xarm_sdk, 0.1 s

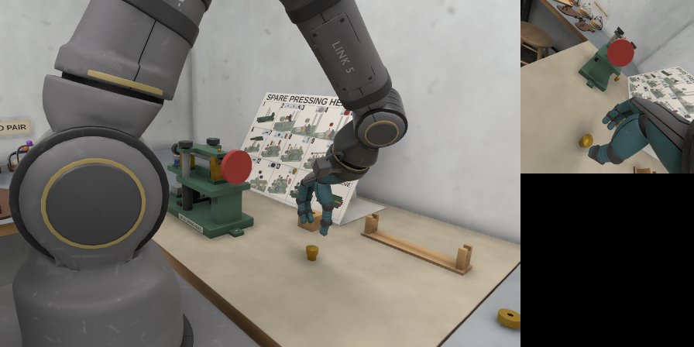R 413 64 890, 0 1 -100, 26 97 0, 39, tips 12 13 105, 17 65 105, 3 65 106. Base. Camera -16 -294 1117, 63 73 -25, 76 -64 3
arm.set_servo_cartesian([413.2, 63.5, 889.9, 179.7, -0.2, 164.8])
arm.set_gripper_position(412)
arm.move_thumb(12.2, 13.2, 104.6)
arm.move_index(17.1, 65.1, 105.5)
arm.move_middle(2.9, 64.7, 105.5)
base.move(0.0, 0.0, 0.0)

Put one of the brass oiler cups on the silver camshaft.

arm.set_servo_cartesian([413.0, 63.8, 887.6, 180.2, 0.1, 164.8])
arm.set_gripper_position(416)
arm.move_thumb(12.4, 13.3, 104.6)
arm.move_index(17.1, 65.6, 106.0)
arm.move_middle(2.9, 64.9, 105.6)
base.move(-0.1, 0.1, 0.0)
